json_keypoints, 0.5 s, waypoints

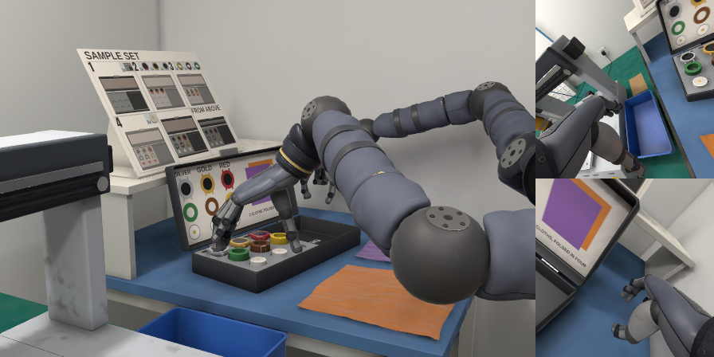R 402 -739 74, 12 -2 -99, 83 -55 11, 47, tips 15 15 124, 24 78 125, 7 78 125, -10 40 66, -21 39 59. L 572 -88 156, 0 0 -100, -97 26 0, 96, tips 15 12 123, 21 -106 124, 4 -106 125, -13 -107 122, -28 -104 102. Base. Camera 584 754 432, -3 -98 -20, -100 3 0
{"right": {"points": [387.8, -737.0, 193.5, 374.1, -720.4, 70.7, 430.0, -757.4, 78.0], "thumb": [14.8, 15.5, 124.4], "index": [23.8, 77.8, 125.0], "middle": [6.8, 77.9, 125.4], "ring": [-9.7, 40.4, 65.8], "little": [-21.2, 39.2, 59.3]}, "left": {"points": [572.4, -88.3, 275.9, 516.1, -73.4, 156.0, 628.2, -103.2, 155.8], "thumb": [15.1, 12.0, 123.1], "index": [21.1, -105.7, 124.2], "middle": [4.0, -106.2, 125.3], "ring": [-12.5, -106.9, 121.5], "little": [-28.1, -104.4, 102.2]}, "base": [0.0, 0.0, 0.000]}

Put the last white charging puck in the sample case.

{"right": {"points": [457.9, -827.5, 168.2, 446.7, -811.6, 45.0, 500.6, -851.5, 53.5], "thumb": [14.8, 15.3, 124.4], "index": [23.8, 78.0, 125.1], "middle": [6.7, 78.0, 125.4], "ring": [-9.8, 40.4, 65.8], "little": [-21.0, 39.1, 59.4]}, "left": {"points": [572.6, -88.1, 275.7, 516.2, -73.2, 155.8, 628.3, -103.0, 155.5]}}
